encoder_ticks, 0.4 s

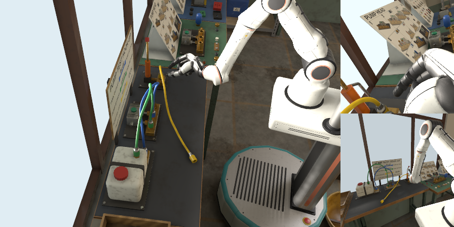R joints -7 37 128 63 -65 71, 696 -44 96, 83 13 -55, 19 -98 6, 18, tips 21 39 176, 21 95 178, 9 61 105, -14 57 94, -31 55 84. Torso joints 573. Camera 352 1202 1115, 18 -67 -72, -95 -30 4
1964,2466,3504,2765,1312,2859,18,21,39,176,21,95,178,9,61,105,-14,57,94,-31,55,84,573

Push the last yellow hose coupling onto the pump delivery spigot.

1971,2460,3519,2722,1312,2875,18,21,39,176,22,94,178,9,62,105,-14,57,93,-30,55,84,573
